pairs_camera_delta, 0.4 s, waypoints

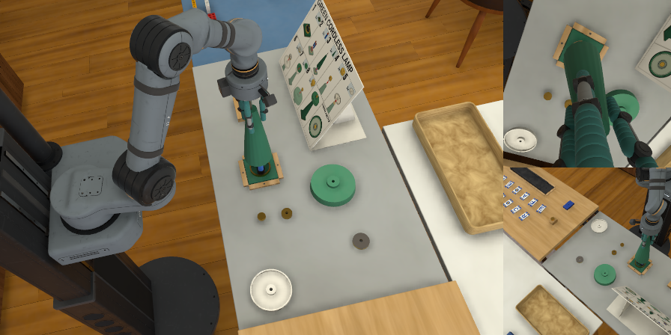R 3 -130 1235, 9 52 85, 15 -85 51, 44. Camera 1244, -10 -52 -85

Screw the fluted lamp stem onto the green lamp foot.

position x=+4 y=+25 z=+39 grip=-9
